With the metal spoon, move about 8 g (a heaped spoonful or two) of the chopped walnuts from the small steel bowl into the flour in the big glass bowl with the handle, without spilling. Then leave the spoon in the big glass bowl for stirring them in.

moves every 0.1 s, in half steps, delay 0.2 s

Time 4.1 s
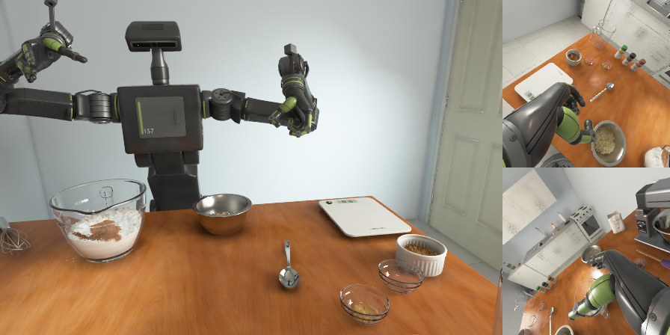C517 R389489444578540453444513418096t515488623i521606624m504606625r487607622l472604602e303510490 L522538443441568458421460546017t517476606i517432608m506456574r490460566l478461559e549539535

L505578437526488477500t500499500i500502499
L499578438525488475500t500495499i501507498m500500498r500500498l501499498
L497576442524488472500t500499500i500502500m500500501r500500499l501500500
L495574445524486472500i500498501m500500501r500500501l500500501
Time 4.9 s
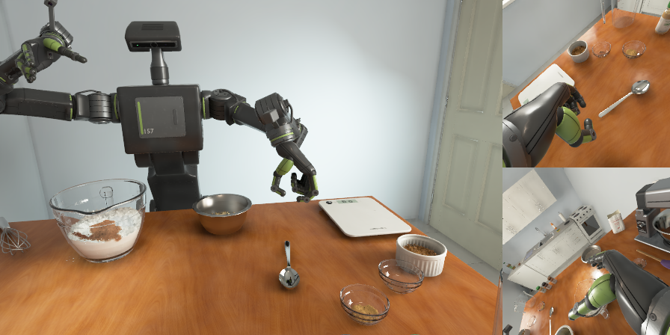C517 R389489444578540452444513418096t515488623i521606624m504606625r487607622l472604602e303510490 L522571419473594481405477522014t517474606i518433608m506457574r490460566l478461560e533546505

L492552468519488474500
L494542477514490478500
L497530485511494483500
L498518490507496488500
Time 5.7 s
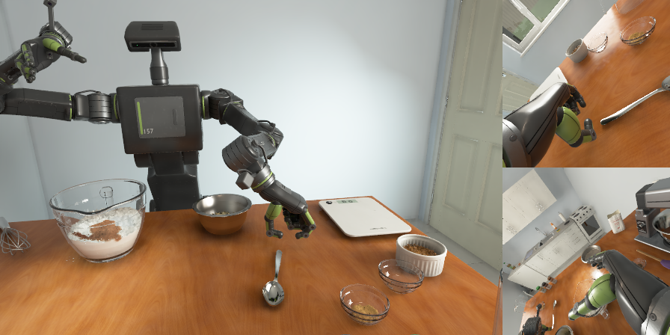C517 R389489444578540453444513418096t515488623i521606624m504606625r487607622l472604602e303510490 L521588409500600501400500509015t517474606i518433608m506456574r490460566l478461560e512546487

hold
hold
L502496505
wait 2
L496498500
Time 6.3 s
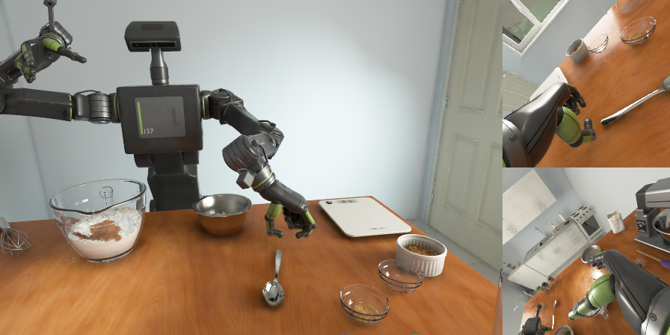C517 R389489444578540453444513418096t515488623i521606624m504606625r487607622l472604602e303510490 L521588409500600500400500509015t517474606i518433608m506456574r490460566l478461560e512546487

L474500489500504500500
L451504476500510500500e466492479
L444516472500512500500
L451522476498510499500
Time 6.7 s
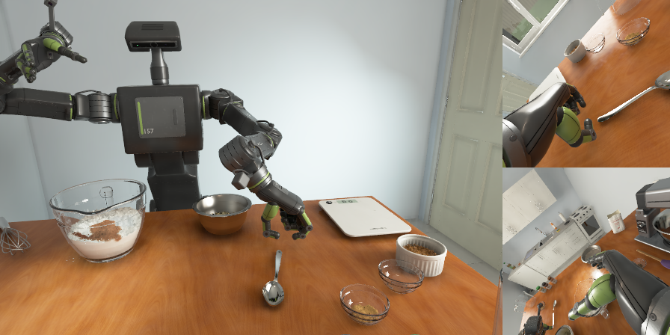C517 R389489444578540453444513418096t515488623i521606624m504606625r487607622l472604602e303510490 L516589406500600500401500513015t517474606i518433608m506456574r490460566l478461560e508545485

L471518487498508499500
hold
hold
hold
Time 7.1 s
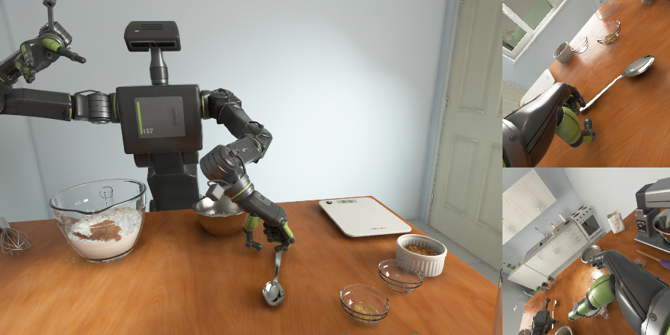C517 R389489444578540453444513418096t515488623i521606624m504606625r487607622l472604602e303510490 L509592402500600500402500518015t517474606i518433608m506456574r490460566l478461560e503546482

hold
L501502503
L501508503
L501510503
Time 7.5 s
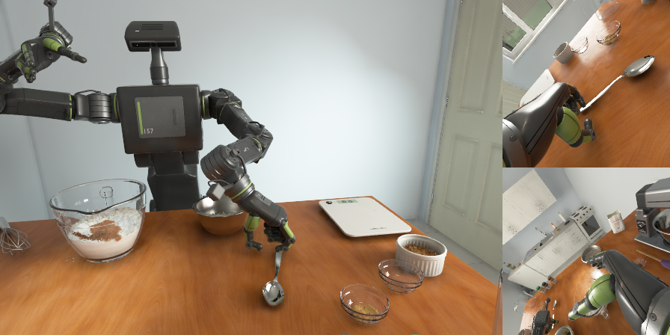C517 R389489444578540453444513418096t515488623i521606624m504606625r487607622l472604602e303510490 L509593402500600500402500518015t517474606i518433608m506456574r490460566l478461560e503546483

L501508503
L501508503
L501510503
L499510502
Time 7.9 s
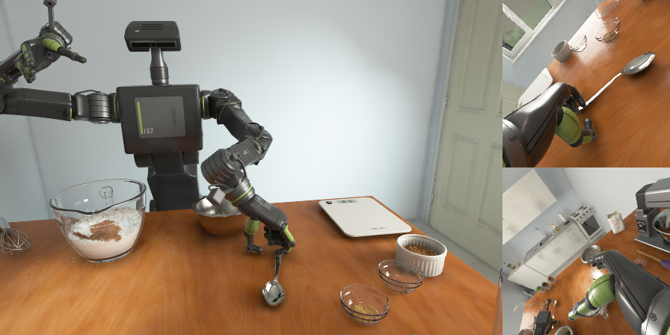C517 R389489444578540453444513418096t515488623i521606624m504606625r487607622l472604602e303510490 L509595402500600500402500518015t517474606i518433608m506456574r490460566l478461560e503547483

L501496503
Li499499501
L501498503
hold
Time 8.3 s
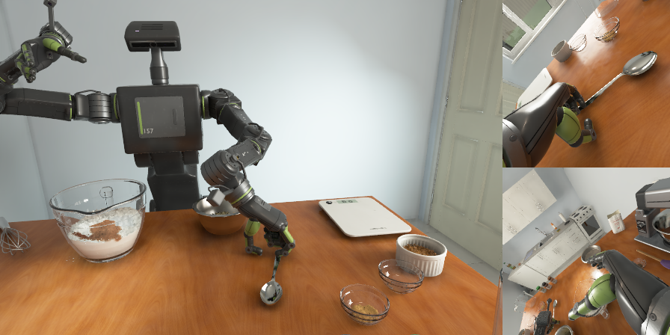C517 R389489444578540453444513418096t515488623i521606624m504606625r487607622l472604602e303510490 L509595402500600499402501518015t517474606i518433608m506456574r490460566l478461560e503548483

hold
hold
L501494503
L501490503
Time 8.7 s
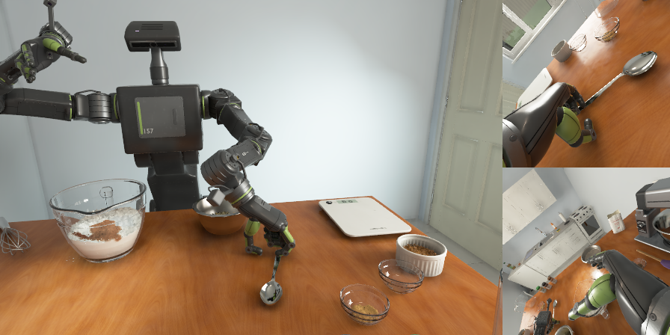C517 R389489444578540453444513418096t515488623i521606624m504606625r487607622l472604602e303510490 L509595402500600500402500518015t517474606i517432608m506456574r490460566l478461560e503548483

L501486503
L501486503
L501488503
hold
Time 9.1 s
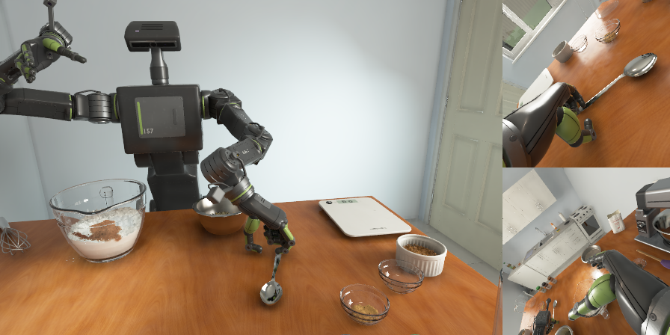C517 R389489444578540453444513418096t515488623i521606624m504606625r487607622l472604602e303510490 L509594402500600500402500518015t517474606i517432608m506456574r490460566l478461560e503547483

hold
hold
L503498499
L505498496
L506498494
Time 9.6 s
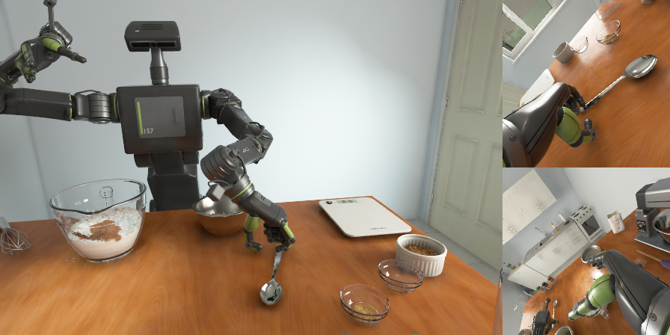C517 R389489444578540453444513418096t515488623i521606624m504606625r487607622l472604602e303510490 L509593402500600500402500518015t517474606i517432608m506456574r490460566l478461560e503547483

L506500492500498500500
L508500493
L508498493
L508498493
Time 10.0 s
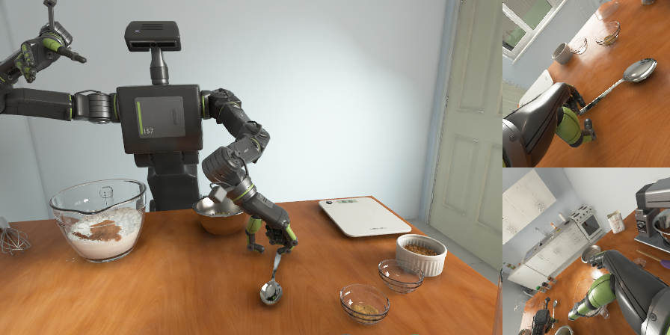C517 R389489444578540453444513418096t515488623i521606624m504606625r487607622l472604602e303510490 L510593400500600500402500517015t517474606i517432608m506456574r490460566l478461560e500545481

L508498493
L507498495
L506498494500500500500
L506500492
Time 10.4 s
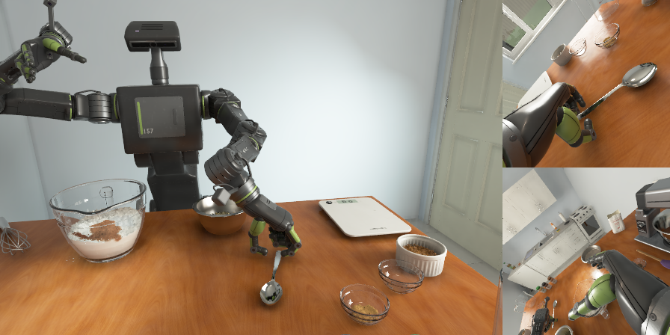C517 R389489444578540453444513418096t515488623i521606624m504606625r487607622l472604602e303510490 L512593398500600500402500517015t517474606i517432608m506456574r490460566l478461560e498544480

L506500494
L503504499
L503508504
L503510504
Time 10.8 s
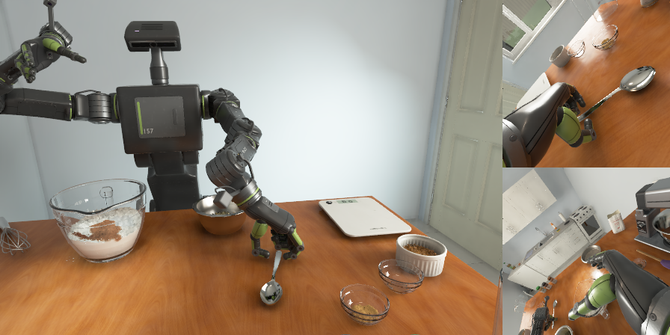C517 R389489444578540453444513418096t515488623i521606624m504606625r487607622l472604602e303510490 L513594396500600500402500518015t517474606i517432608m506456574r490460566l478461560e495542478

L503508504
L500508504
L500510504
L501496503
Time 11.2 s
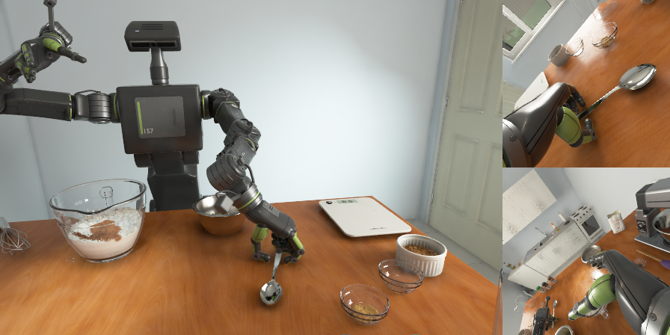C517 R389489444578540453444513418096t515488623i521606624m504606625r487607622l472604602e303510490 L513596396500600500402500517015t517474606i517432607m506456574r490460566l478461560e494543478

hold
L501498503
hold
hold
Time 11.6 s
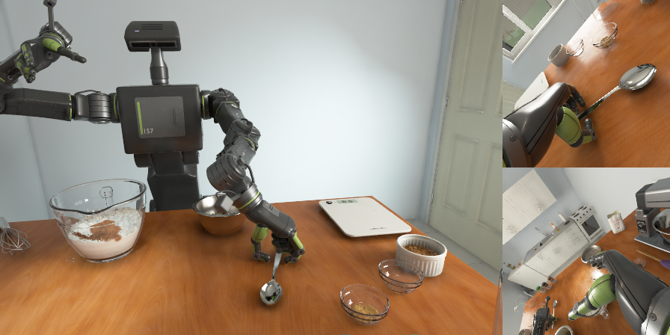C517 R389489444578540453444513418096t515488623i521606624m504606625r487607622l472604602e303510490 L513596396500600500402500517015t517474606i517432608m506456574r490460566l478461560e494543478

hold
Lt501495500i501505500
hold
Lt500496500i500505500
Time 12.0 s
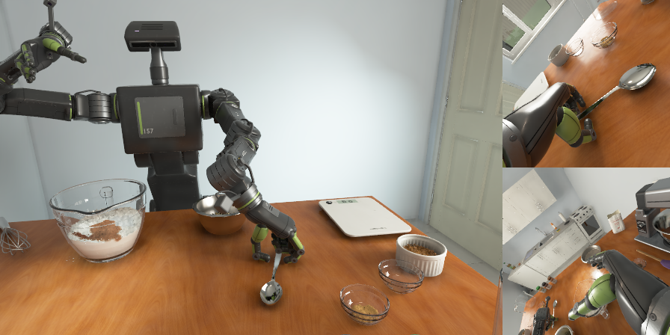C517 R389489444578540453444513418096t515488623i521606624m504606625r487607622l472604602e303510490 L513596396500600500402500517015t517474606i517432608m506456574r490460566l478461560e494543478

Lt500498500i500505500
Li501505500
Lt500498500i501505500
Lt500497500i501505500
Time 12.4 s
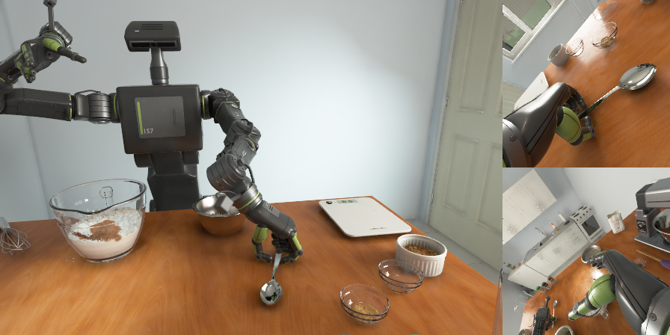C517 R389489444578540453444513418096t515488623i521606624m504606625r487607622l472604602e303510490 L513596396500600500402500517006t518469606i518440608m506457574r490460566l478461560e494543478

Lt500496500i500505500
Li500505500
Lt500499499i500502499
Lt501498498i501503497m500500499r500500499l501500499
Lt500496498i501505497m500500498r500500498l501500498
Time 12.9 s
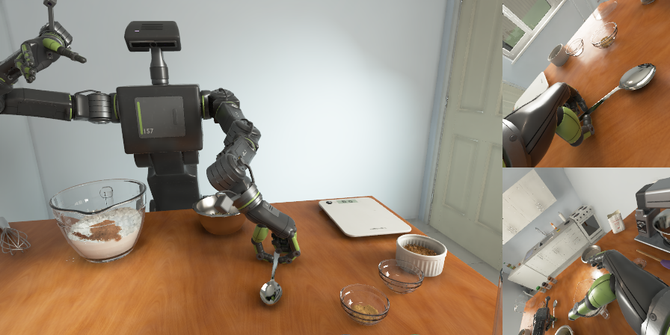C517 R389489444578540453444513418096t515488623i521606624m504606625r487607622l472604602e303510490 L513596396500600500402500517001t518466607i519444608m506457574r490460566l478461560e494543478

L501500503
Lm500500498r500500498
Ll500499499
hold
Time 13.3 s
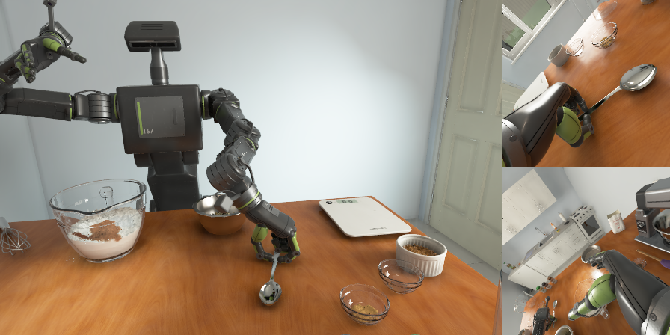C517 R389489444578540453444513418096t515488623i521606624m504606625r487607622l472604602e303510490 L513596396500600500402500517000t518466606i519445607m506457573r490460565l479461558e494543478

hold
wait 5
Lr500503505
Lr499500509
Lr499499509
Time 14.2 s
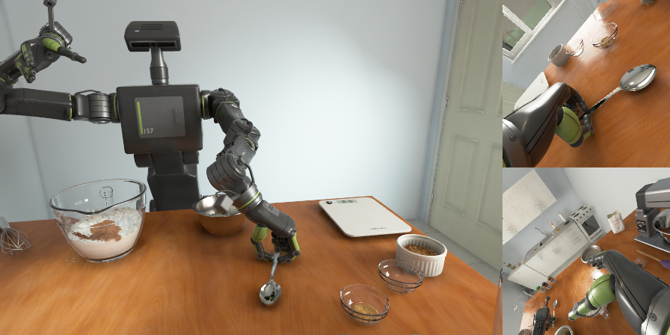C517 R389489444578540453444513418096t515488623i521606624m504606625r487607622l472604602e303510490 L513596396500600500402500517000t517466606i519445607m506456571r490461564l479460557e494543478

Lr500500508
Lr500501506
Lr500502505
Lr500502505
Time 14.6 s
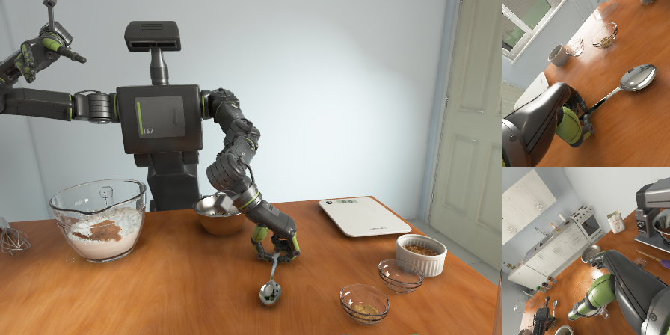C517 R389489444578540453444513418096t515488623i521606624m504606625r487607622l472604602e303510490 L513596396500600500402500517000t517466606i519445607m506456571r490461576l479460557e494543478

hold
hold
Lr500501505
Lr500501505
Lr500501506
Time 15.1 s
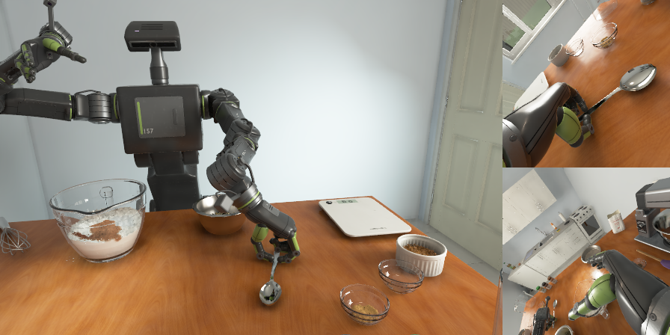C517 R389489444578540453444513418096t515488623i521606624m504606625r487607622l472604602e303510490 L513596396500600500402500517000t517466606i519445607m506456571r490463581l479460557e494543478

Lr500500506
Lr500500506
Lr500500506
hold
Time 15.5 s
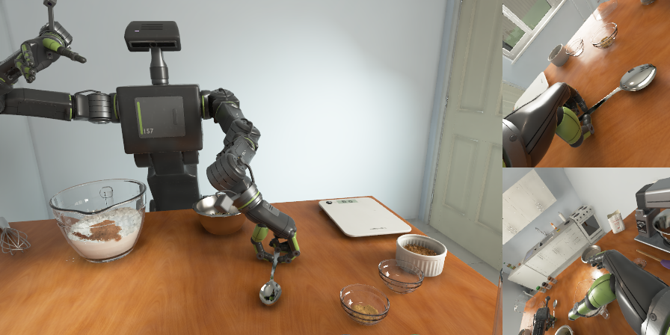C517 R389489444578540453444513418096t515488623i521606624m504606625r487607622l472604602e303510490 L513596396500600500402500517000t517466606i519445607m506456571r490465589l479460557e494543478

hold
hold
Lr500499506
hold
Lr500499506
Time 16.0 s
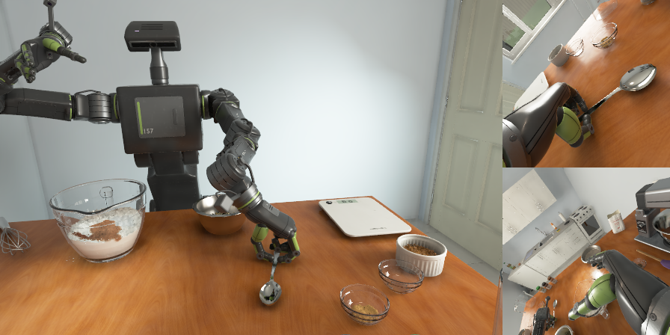C517 R389489444578540453444513418096t515488623i521606624m504606625r487607622l472604602e303510490 L513596396500600500402500517000t517466606i519445607m506456571r490464594l479460557e494543478

Lr500498505
Lr500498505
Lr500498504
hold
hold
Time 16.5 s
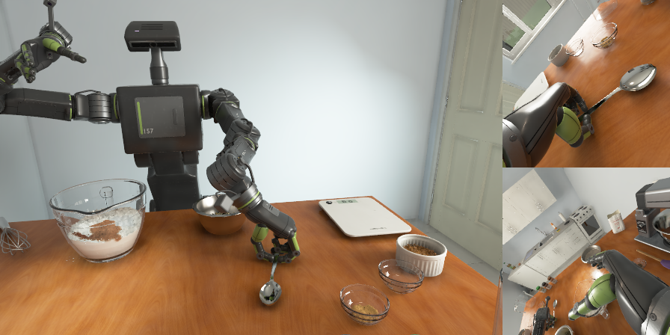C517 R389489444578540453444513418096t515488623i521606624m504606625r487607622l472604602e303510490 L513596396500600500402500517000t517466606i519445607m506456571r490462604l479460557e494543478

hold
L500496504
L500490504
L503480504
L503470504
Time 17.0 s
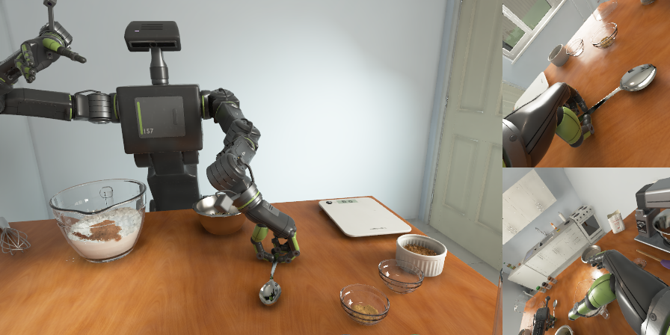C517 R389489444578540453444513418096t515488623i521606624m504606625r487607622l472604602e303510490 L513595396500600500402500517000t518466606i519445607m506456571r490461606l479460557e494543478

L503460506501500503500
L505454507503502504500r500500502
L513448514508510506500r500500503
L522444523513516509500
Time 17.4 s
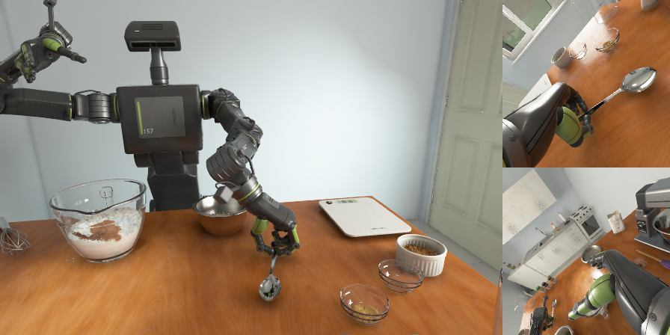C517 R389489444578540453444513418096t515488623i521606624m504606625r487607622l472604602e303510490 L513589397499600501402499518000t517466607i519446608m506457571r490462605l479460557e497540478

L530440529517522511500r499498503
L533440531520526513500r499497502
L535448532518528509500
L537460533514530508500
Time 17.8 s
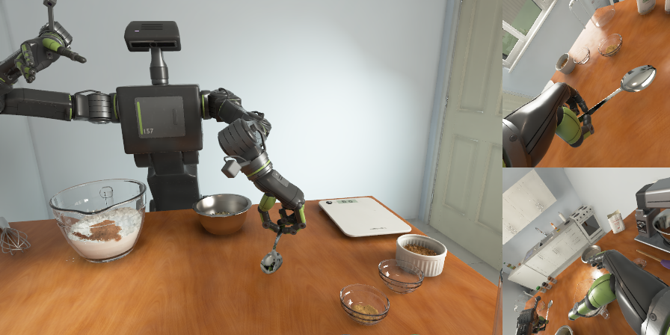C517 R389489444578540453444513418096t515488623i521606624m504606625r487607622l472604602e303510490 L518577402493599512405490530000t517466607i519446608m506457571r491463607l479460557e505535481

L538478532509532505500
L538490532504536502500
L538496532500536500500
L535496528499536502500e552510542
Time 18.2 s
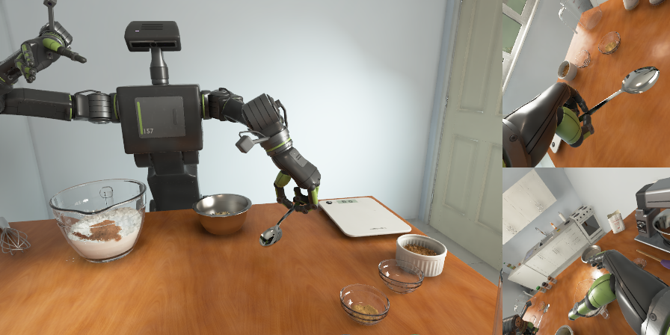C517 R389489444578540453444513418096t515488623i521606624m504606625r487607622l472604602e303510490 L526570408493597523415482550000t517466607i519446608m506457571r489462607l479460557e516535487

L531498526499538502500e549504540
L528498524499538502500
L525498520499536502500
L525496518499536502500
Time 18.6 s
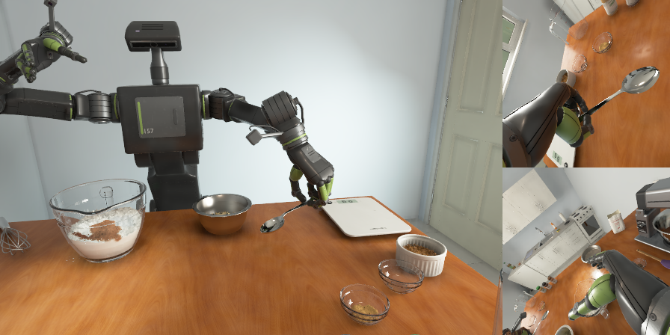C517 R389489444578540453444513418096t515488623i521606624m504606625r487607622l472604602e303510490 L533570413499597523431483570000t517466607i519446608m506457571r489462607l479460557e525536494

L521496516500536500500
L517496514499536502500
L513496514499536502500
L513496514499538502500
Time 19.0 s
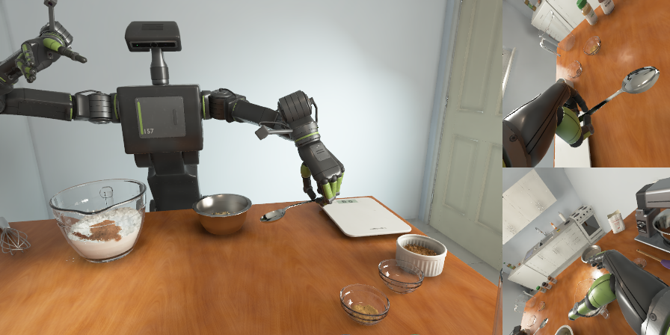C517 R389489444578540453444513418096t515488623i521606624m504606625r487607622l472604602e303510490 L538569417505597522453483586000t517466607i519446608m506457571r489462607l479460557e532537501

L508496511499538502500
L506496510502536501500
L502496510500536500500
L497496510499536502500
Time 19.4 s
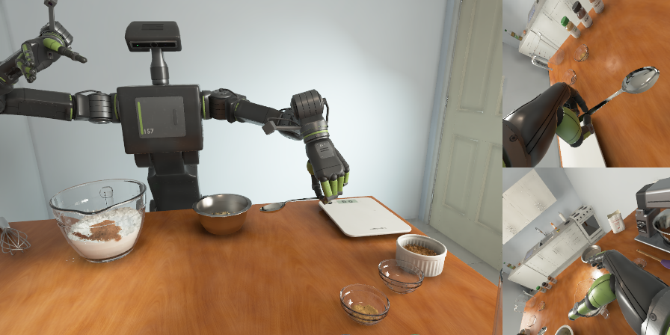C517 R389489444578540453444513418096t515488623i521606624m504606625r487607622l472604602e303510490 L541569419511598519482483597000t517466607i519446608m506457571r489462607l479460557e536538507

L493498510499536502500
L492498511499536502500
L490496510501530503500
L492494507502522501500
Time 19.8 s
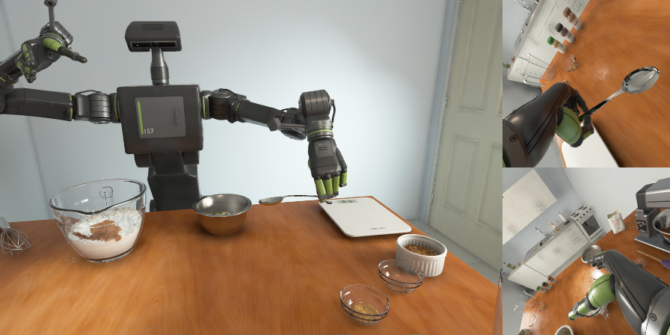C517 R389489444578540453444513418096t515488623i521606624m504606625r487607622l472604602e303510490 L541569420515598516506483598000t517466607i519446608m506457571r489462607l479460557e538538509

L494496503500512500500
hold
L498498504
hold
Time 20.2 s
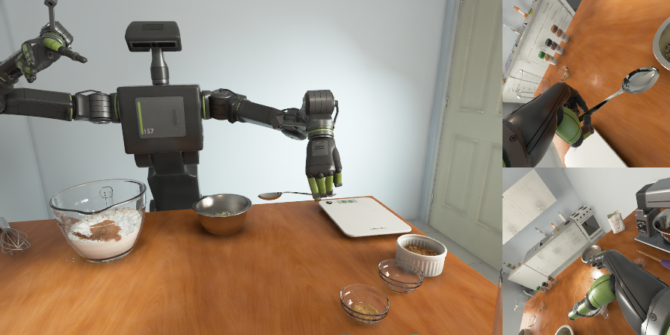C517 R389489444578540453444513418096t515488623i521606624m504606625r487607622l472604602e303510490 L540569422517598513523483596000t517466607i519446608m506457571r489462607l479460557e538539509

L496496503500500500500
L488488501498502492500
L477476497495506484500
L464466494493510476500
L454460496491512470500
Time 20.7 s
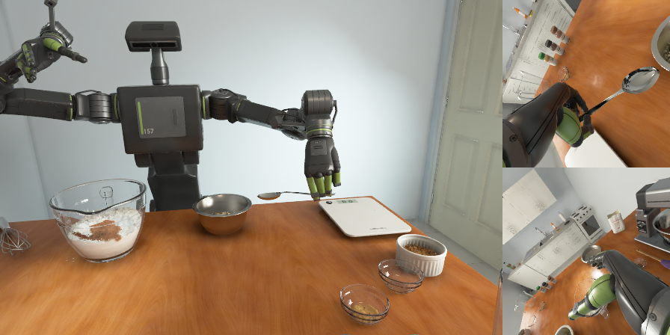C517 R389489444578540453444513418096t515488623i521606624m504606625r487607622l472604602e303510490 L539567421521597512523483596000t517466607i519446608m506457571r489462607l479460557e538538510

L447460497490512468500e496488491
L446462498488510467500e496486491
L446466503488508468500
L448476508488508468500
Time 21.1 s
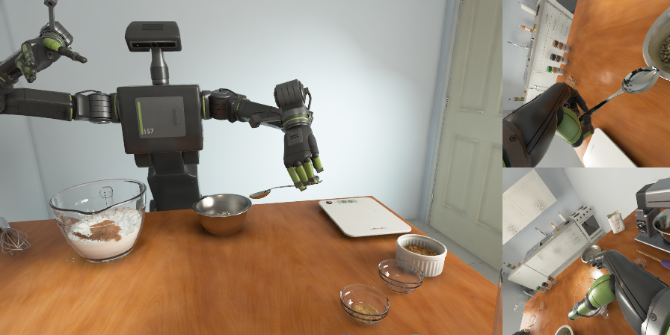C517 R389489444578540453444513418096t515488623i521606624m504606625r487607622l472604602e303510490 L530559420543590503528484595000t517466607i519446608m506457571r489462607l479460557e538536508

L452486513488506468500
L457494518487502466500
L456500519487500466500
L453504520488500468500
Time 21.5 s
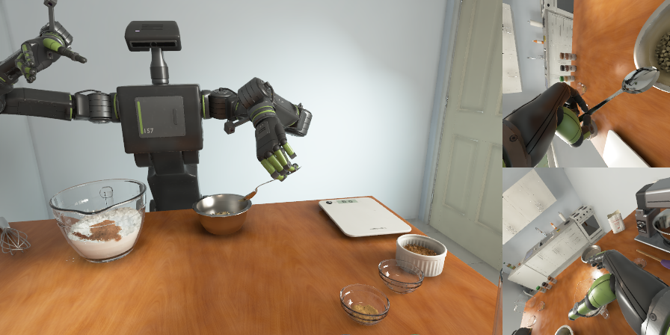C517 R389489444578540453444513418096t515488623i521606624m504606625r487607622l472604602e303510490 L521555421561579493529486595000t517466607i519446608m506457571r489462607l479460557e537536507

L458510518489500474500
L466516516491500479500
L478524511r500499499
L492530507500500500500
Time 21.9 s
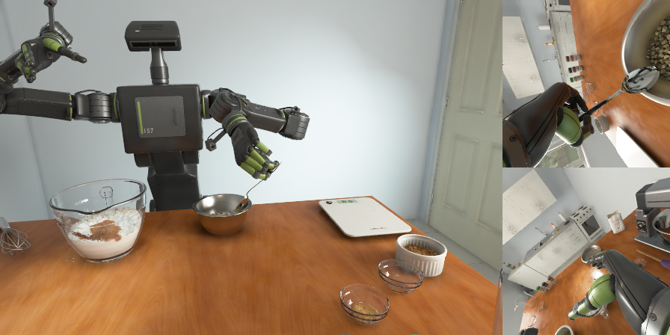C517 R389489444578540453444513418096t515488623i521606624m504606625r487607622l472604602e303510490 L512555424578561486526489596000t517466607i519446608m506457571r489462607l479460557e535538504

L498532504503500506500
L498532504504500509500
L495528504506500514500
L494524506507500517500
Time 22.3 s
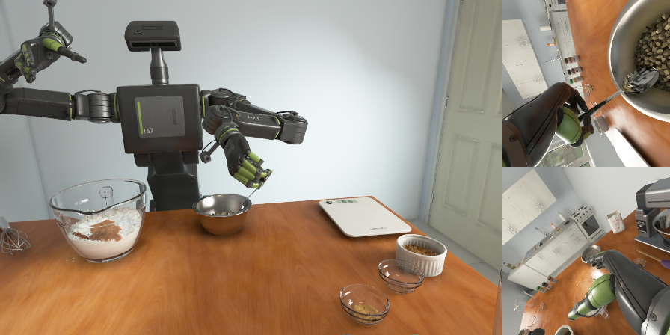C517 R389489444578540453444513418096t515488623i521606624m504606625r487607622l472604602e303510490 L509562425580559485526489596000t517466607i519446607m506457571r489462605l479460557e534542504

L493522505507500520500
L493522505509500521500
L493520505508500523500e503500504
L493518505510500524500
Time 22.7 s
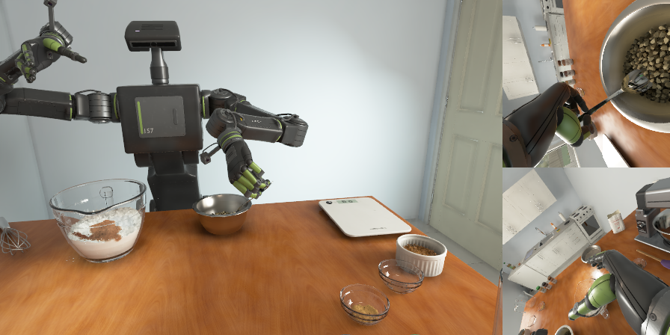C517 R389489444578540453444513418096t515488623i521606624m504606625r487607622l472604602e303510490 L507568426572569488527488596000t517466607i519446607m506457571r489461605l479460557e534544506

L495516504510500524500
L499514502509500525500
L502508501509500525500
L506504501510500524500r500500502
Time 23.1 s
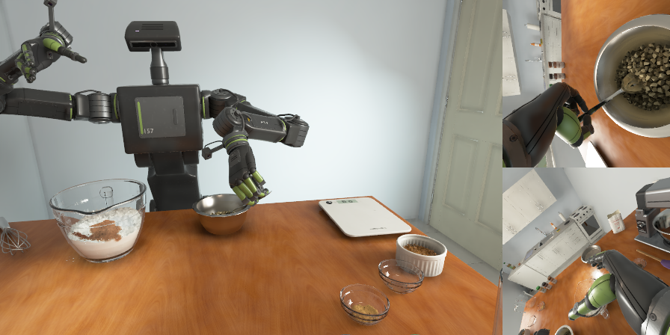C517 R389489444578540453444513418096t515488623i521606624m504606625r487607622l472604602e303510490 L505574427557582495530485594000t517466607i519446607m506457571r489462605l479460557e535544508

L509502500509500521500r501499503
L508500498508500523500r501499504
L508500498509500525500r500498504
L509502500511500526500r498497504
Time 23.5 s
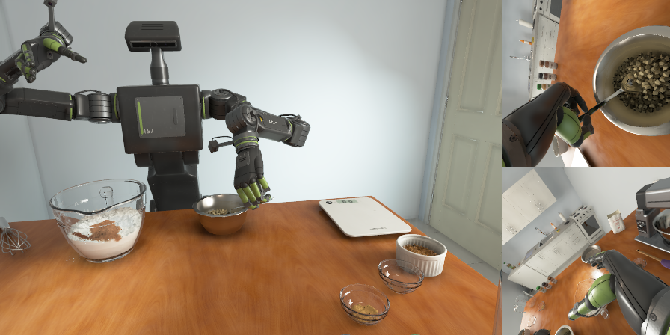C517 R389489444578540453444513418096t515488623i521606624m504606625r487607622l472604602e303510490 L506575427542591501532484593000t517466607i519446608m506457571r490462606l479460557e536544509

L509504500511500526500r498495503
L507504499510500528500
L505504498512500529500
L505504498512500532500
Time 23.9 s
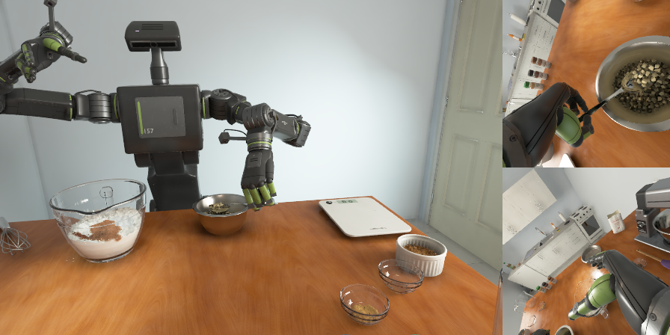C517 R389489444578540453444513418096t515488623i521606624m504606625r487607622l472604602e303510490 L507577426523597509536483592000t517466607i519446608m506457571r490462607l479460557e537545510

L503504499514500533500
L502502501514500533500
L502502501513500534500
L504504502512498532500
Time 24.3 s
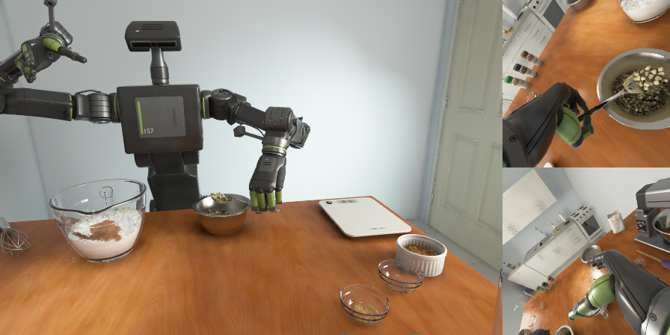C517 R389489444578540453444513418096t515488623i521606624m504606625r487607622l472604602e303510490 L507578426500598519540483590000t517466607i519446608m506457571r490461607l479460557e535546508

L501502503511500526500
L499500502509500521500
L499500502505500512500
hold
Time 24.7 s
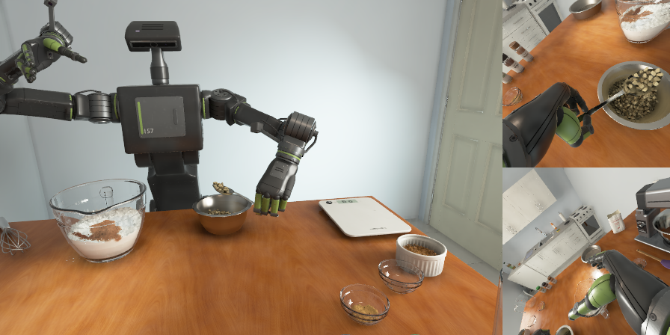C517 R389489444578540453444513418096t515488623i521606624m504606625r487607622l472604602e303510490 L507579426480594527543484589000t517466607i519446608m506457571r490461607l479460557e534547507

hold
hold
hold
hold
L494484499499500497500
